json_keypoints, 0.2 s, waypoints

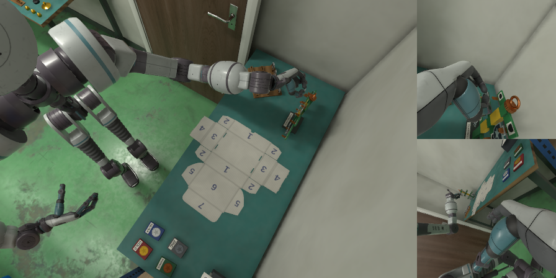R 236 -210 85, -56 83 -3, 81 53 -26, 119, tips 21 -14 152, 30 130 154, 6 130 155. L 593 845 232, 75 34 -56, 43 -90 3, 1, tips 24 -43 133, 27 -72 135, 9 -56 79. Base. Camera 739 139 1183, -26 22 -94, 67 75 0
{"right": {"points": [302.6, -309.6, 87.9, 179.9, -246.7, 102.7, 292.1, -172.9, 66.5], "thumb": [21.4, -13.6, 151.9], "index": [29.9, 129.6, 153.6], "middle": [5.8, 130.3, 154.5]}, "left": {"points": [502.9, 803.7, 298.9, 597.8, 835.7, 232.1, 588.9, 854.2, 231.4], "thumb": [23.8, -42.9, 133.4], "index": [26.9, -72.0, 135.4], "middle": [9.0, -55.7, 79.1]}, "base": [0.0, 0.0, 0.000]}

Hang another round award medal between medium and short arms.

{"right": {"points": [302.7, -310.1, 87.6, 180.0, -247.2, 102.4, 292.2, -173.5, 66.2], "thumb": [21.2, -13.5, 151.9], "index": [30.0, 129.5, 153.6], "middle": [5.7, 130.2, 154.5]}, "left": {"points": [505.2, 802.8, 300.0, 600.3, 834.4, 233.2, 591.7, 852.4, 232.5], "thumb": [24.9, -48.8, 130.4], "index": [27.9, -66.3, 132.4], "middle": [9.0, -55.7, 79.0]}, "base": [0.1, 0.3, 0.000]}
